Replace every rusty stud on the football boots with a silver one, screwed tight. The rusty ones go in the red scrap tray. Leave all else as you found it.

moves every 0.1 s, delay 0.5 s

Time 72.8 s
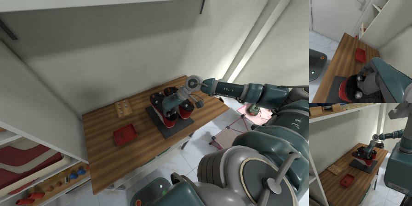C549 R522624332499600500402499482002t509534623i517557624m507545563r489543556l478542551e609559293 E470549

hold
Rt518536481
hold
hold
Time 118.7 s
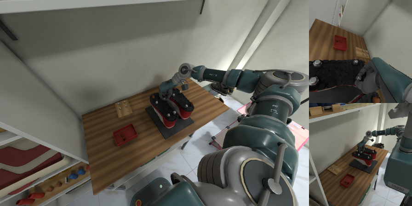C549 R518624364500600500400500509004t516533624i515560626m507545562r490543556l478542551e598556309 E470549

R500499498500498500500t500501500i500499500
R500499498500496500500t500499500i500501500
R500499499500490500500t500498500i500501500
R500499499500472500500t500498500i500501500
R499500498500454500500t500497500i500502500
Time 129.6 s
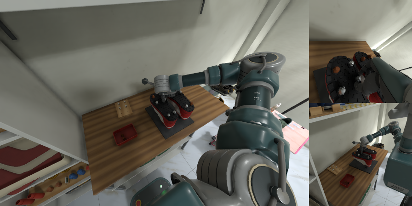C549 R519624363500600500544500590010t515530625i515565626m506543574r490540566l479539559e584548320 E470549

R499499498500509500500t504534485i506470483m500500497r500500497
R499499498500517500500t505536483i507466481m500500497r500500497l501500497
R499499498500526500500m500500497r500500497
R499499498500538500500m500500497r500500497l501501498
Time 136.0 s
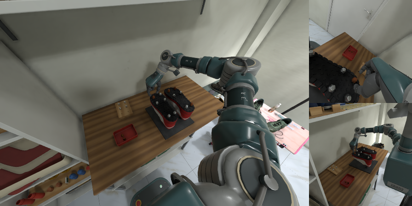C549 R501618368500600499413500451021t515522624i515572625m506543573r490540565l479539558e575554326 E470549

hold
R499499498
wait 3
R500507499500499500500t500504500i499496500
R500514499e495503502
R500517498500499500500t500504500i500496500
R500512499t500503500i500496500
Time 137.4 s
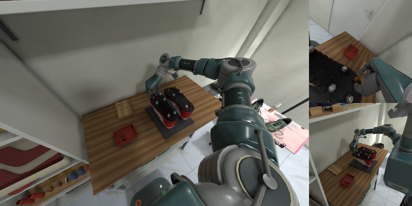C549 R500622369500600499413500450016t515526624i515569625m506543574r490540566l479539559e573555327 E470549

Rt500503500i501496500
Rt500503500i500498500
Rt500504499i500495498
Rt501516495i502483494m500500498r500500498l500500498
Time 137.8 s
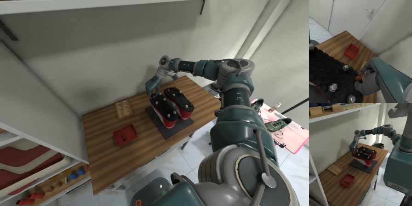C549 R500625369500600499413500450010t515529624i515564625m506543574r490540566l479539559e573556327 E470549

Rt503527489i505473488m500500497r500500497
Rt504530487i506471485m500500497r500500497l501500497
R500499499501499500500i506470485m500500497r500500497
R499499499501493500500t503530487m500500497r500500497l501501498
R499499498500486500500m500500497r500500497l500500498
R499499498500480500500m500500497r500500497l500500498
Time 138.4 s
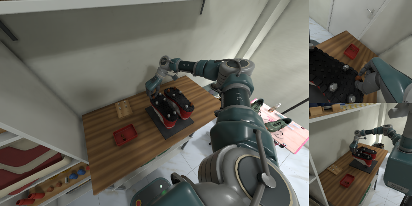C549 R500625369500600499413500450004t515533624i516559625m506543573r490540565l479539559e573556327 E470549

R500499499500476500500
R500499498500473500500m500500497r500501497l500501498
R500499498500471500500
R500499497500467499500t497529487m500500497l500501498
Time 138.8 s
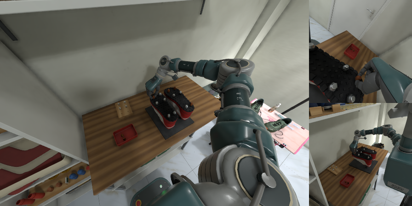C549 R500625369500600500415500447003t516533624i516558625m507544569r490540561l479539556e572556328 E470549

R500499497500463499500t495529487m500501498r499501499
R501499497500455499500
R501499497500448500500t493528487r499501499l500501499e459497507
R501499498500444499500
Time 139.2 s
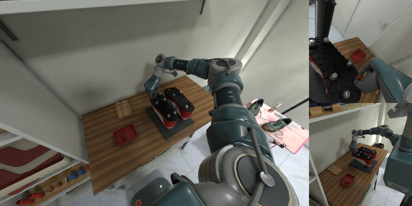C549 R500625369499600500436500423003t520534624i516559625m507544566r491540558l479540553e564557331 E470549

R499499499501443499500
R498498499501443500500e476482501
R498498498500443500500t504528487i506469484r500501500
R499498498500443500500
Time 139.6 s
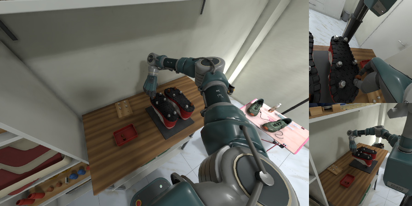C549 R500625368500600500482500402003t521534624i516559625m507545563r490542556l478541551e552558334 E470549

R499499498500443500500
R499499498501443501500t506528487
R499498498501443500500e515483497
R499499499500443500500
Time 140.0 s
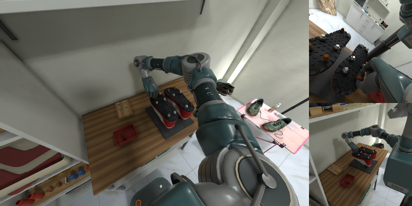C549 R500625368500600500557500418003t512534623i516559625m507545563r490542556l478542551e540554336 E470549

R500499499500443500500e530492495
R500499499500443501500
R500499499499443501500
R500499499499444500500t507530487i505471485e548503487
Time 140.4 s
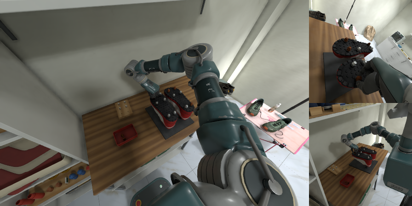C549 R501624368500600500598500482003t512534623i516559625m507545563r490543556l478542551e541547335 E470549

R500500499500444500500e555512483
R500500499500443501500
R500500499499443501500
R500500499499446501500e547516475
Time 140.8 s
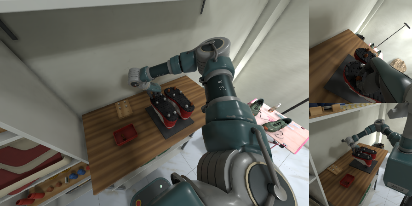C549 R501624368500600500581500558003t512534623i516558625m507545563r490543556l478542551e553543333 E470549

R500500499500450501500
R500500499500464501500
R500500499500483501500
hold
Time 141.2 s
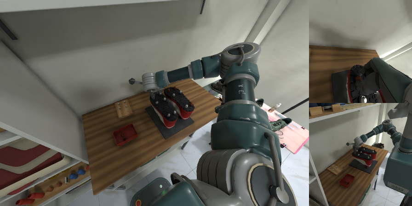C549 R500624368500600500516500599003t513533624i517558625m507545563r490543556l478542551e572545327 E470549

Rt507530487i505471485
hold
hold
hold
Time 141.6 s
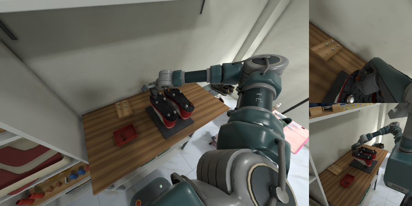C549 R500624369500600500451500587003t514533624i517558625m507545563r490543556l478542551e586549319 E470549

R501501499
hold
hold
R500501498500501499500t504528488i505474487
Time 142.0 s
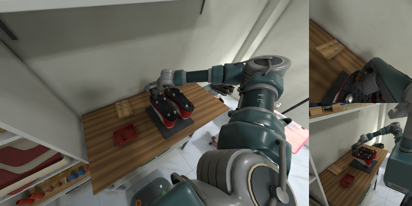C549 R500624369499600500448500585003t514533624i516558625m507545563r490543556l478542551e587550318 E470549

R500501498500502499500t502513496i502488496
R500501498500504500500t500499500i499500500
R500501498500510500500t500499500i500501500
R500501498500527500500t500499500i500501500e488506509
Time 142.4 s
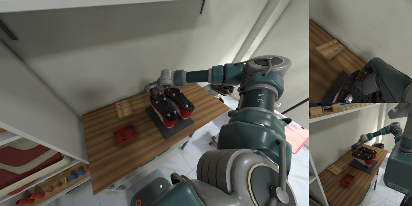C549 R500624369499600500448500585003t516533624i516558625m507545563r490543556l478542551e587550318 E470549

R500500498500544500500t500498500i500501500
R499499497500555500500t500496500i499503500
R498499498501557499500t500495500i499506499m500500502r500500503l500498504
R498499498501557499500t500497500m500499507r500499504l500499503
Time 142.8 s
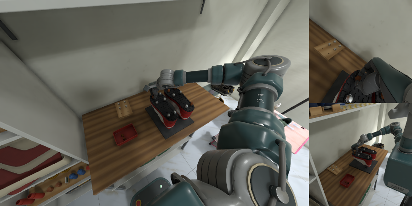C549 R500624369500600500450500587005t516532624i516559625m507545563r490543556l478542551e587550319 E470549

R498498498501557499500i500503500m500499505r500498507l501498506e449495520
R499498498500558499500r500499504l501500503
R498497498500558499500m500499504r500501503l500500503
R498499497500557499500r500500502l500500502e456500510
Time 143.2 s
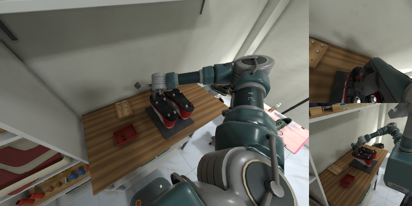C549 R501624368499600499500501600009t515529624i515562626m507545563r490543556l478542551e578551324 E470549

R498499498500557499500l501499503e459489506
R498498499500557500500m499500502l501500501e464491504
R499498499500557500500m499501502r500499501l500500501e472498502
R500498499500557500500e481503501
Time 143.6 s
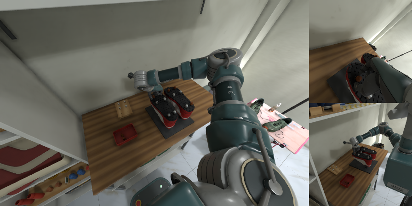C549 R501623368499600500571500570014t515526624i515568625m507544568r490541563l479540557e559550332 E470549

R499498499500557500500r500499501
R499499498500556500500r500500501
R499500499500556500500l501500500
R500499499501556500500
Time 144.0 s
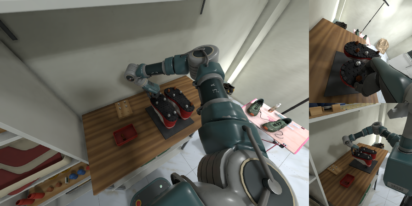C549 R501624368500600500600500498014t515526624i515567625m507542572r490541565l479539559e544549335 E470549

R500500499501557500500
R501500498500557500500
R501500498500557501500
R500499499501556501500
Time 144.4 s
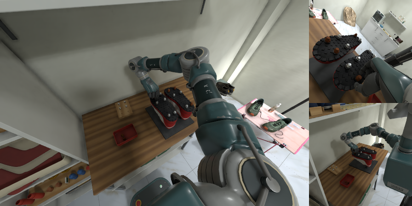C549 R500624368500600500568500427014t515526624i515567625m506543574r490540566l478539560e539552335 E470549

R500499499501556500500
R500499498501557500500
R500500498501557500500e551494478
R501500498501557501500
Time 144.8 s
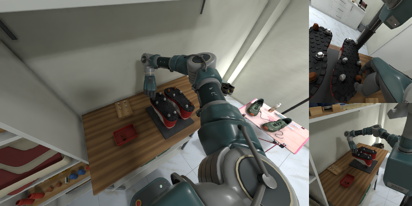C549 R500624368501600500495500400014t515526624i515567625m506543574r490540566l479539560e548555335 E470549

R500500498501553501500
R499499497501535501500
R498498497
hold
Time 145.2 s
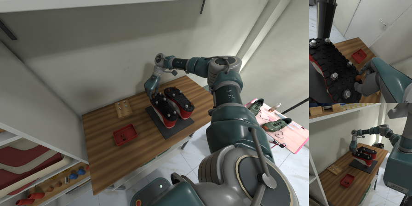C549 R500624369501600499426501433014t515526624i515567625m506543574r490540566l479539560e567555330 E470549

R499500499501500500500
hold
hold
R500498497t500504500i500495500
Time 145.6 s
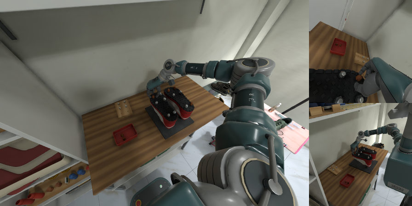C549 R500624369500600499400500496014t515526624i515567625m506543574r490540566l479539560e582553322 E470549

R501498497500501500500
Ri500495500
R501499498500501500500t499503500i500495500
Ri500495500
